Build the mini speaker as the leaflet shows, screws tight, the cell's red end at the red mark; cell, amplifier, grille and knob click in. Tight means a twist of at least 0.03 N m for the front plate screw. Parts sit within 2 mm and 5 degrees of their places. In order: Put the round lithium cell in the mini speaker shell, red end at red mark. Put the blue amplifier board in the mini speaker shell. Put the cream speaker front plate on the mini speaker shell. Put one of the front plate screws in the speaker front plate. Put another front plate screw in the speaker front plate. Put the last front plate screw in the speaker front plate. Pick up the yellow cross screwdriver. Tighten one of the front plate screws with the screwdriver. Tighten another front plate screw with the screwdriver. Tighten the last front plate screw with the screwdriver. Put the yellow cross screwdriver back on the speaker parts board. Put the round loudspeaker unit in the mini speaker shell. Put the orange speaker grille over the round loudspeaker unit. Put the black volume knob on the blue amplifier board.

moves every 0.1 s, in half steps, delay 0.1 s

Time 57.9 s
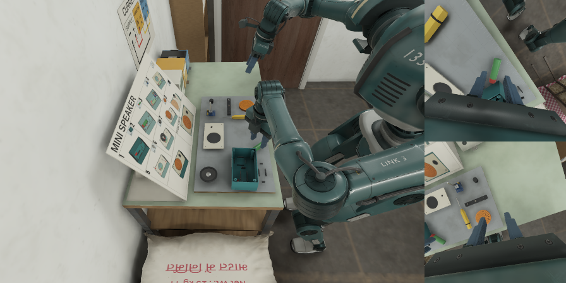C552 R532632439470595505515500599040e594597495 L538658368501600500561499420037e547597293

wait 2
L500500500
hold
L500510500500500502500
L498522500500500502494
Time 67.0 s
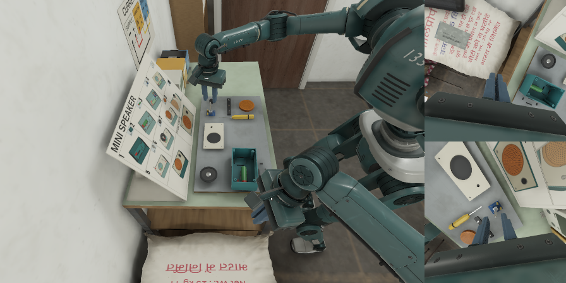C552 R495648412501600500406501535026e556600456 L524635294469595495483499599004e591587239

R500524500
R500524500
R500522502
R500520500
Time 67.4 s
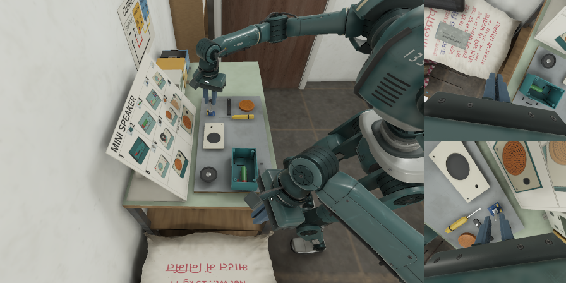C552 R495652412500600500406500535019e556601456 L524635294469595495483500599004e590587239

R498512500
R500504500500500500481
hold
hold
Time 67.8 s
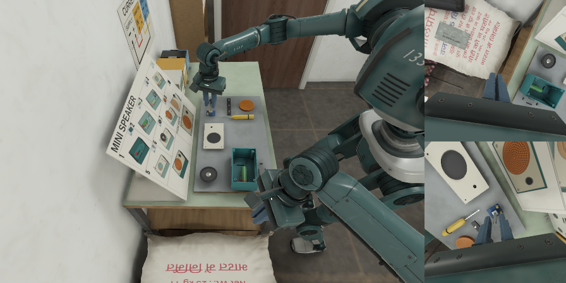C552 R495655412500600500406500535014e556602456 L524635294469595495483500599004e590587239

hold
R500496498
R501486496
R504472487
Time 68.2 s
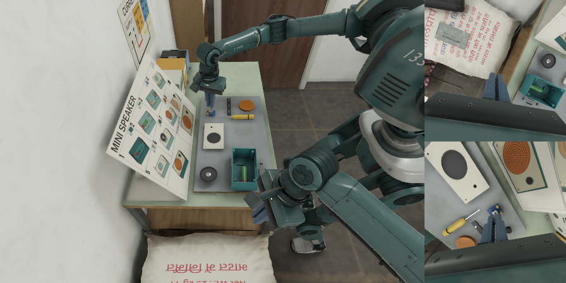C552 R495655412500600500406500535004e556602456 L524635294469595495483500599004e590587239

R514464467500502500500
R524460443
R532460419
R538462406500502500500
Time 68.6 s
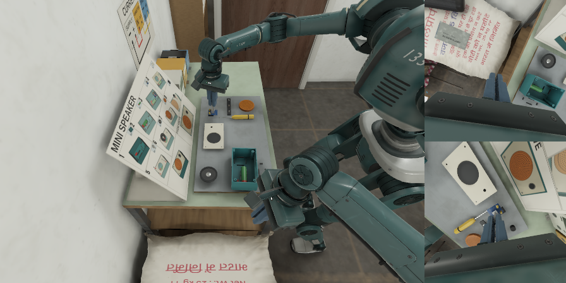C552 R499646403500600500407500536005e554600452 L524635294469595495483500599004e590587239

R543468399
R544472395500502500500
R544476395e479486439
R544478395500502500500e481478438
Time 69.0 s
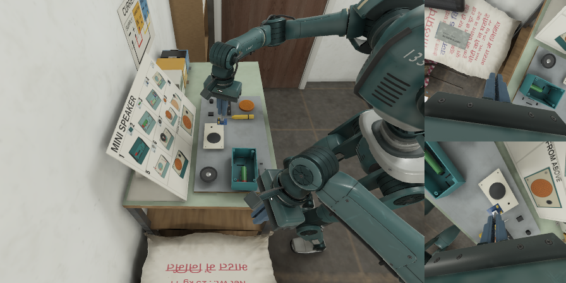C552 R508640384500600500407500537005e551599444 L524635294469595495483500599004e590587239

R543482397e484482434
R541486401498502500500
R534500417
R527514436
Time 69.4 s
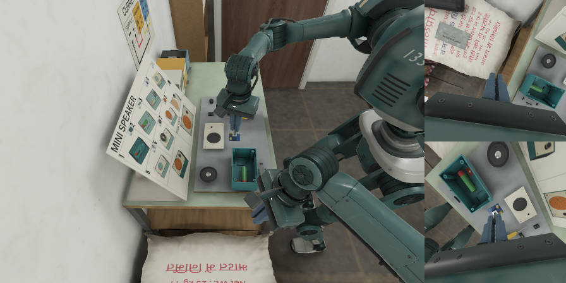C552 R518636360500600500408499538005e548595427 L524635294469595495483500599004e590587239

R516524463
R505526485
R501518496
hold
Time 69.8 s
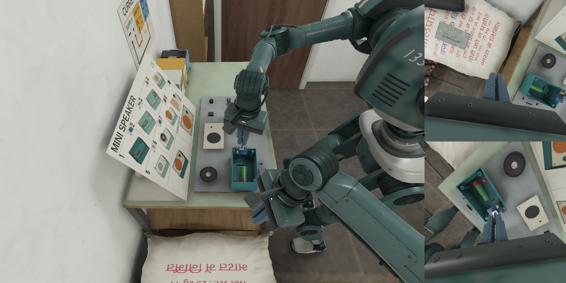C552 R522640354499600500408499538005e549597423 L524635294469595495483500599004e590587239

hold
hold
R500514502
R501530504502500498500
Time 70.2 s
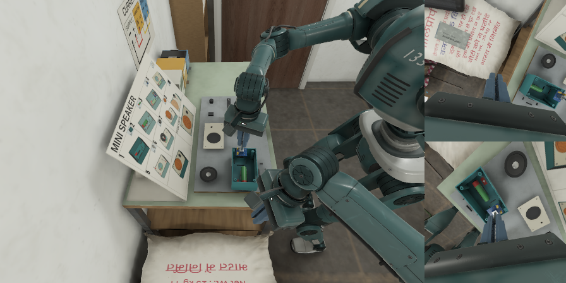C552 R522641353499600500408500538005e549597423 L524635294469595495483500599004e590587239

R501546504
R500554502
R500546500
R502532500
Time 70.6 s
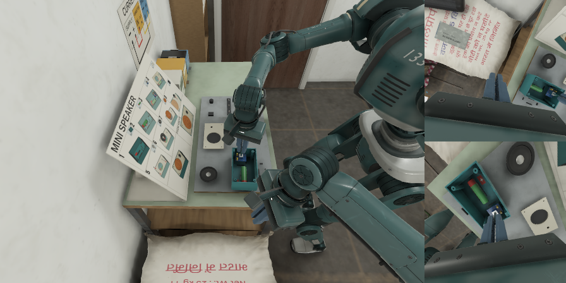C552 R522651354501600501408500538005e550601423 L524635294469595495483500599004e590587239

R500524500
R500524502
R500524502
R500524500500500500500
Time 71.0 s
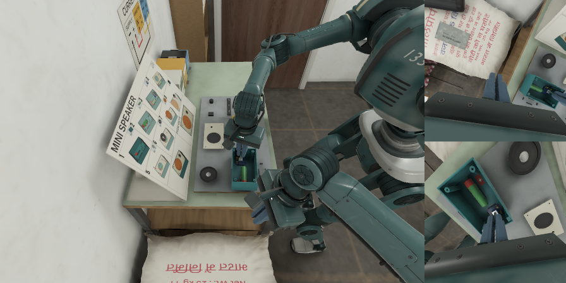C552 R522656354500600500408500538005e550604423 L524635294468595495483500599004e590587239

R502524502
hold
R502512502
R502502502
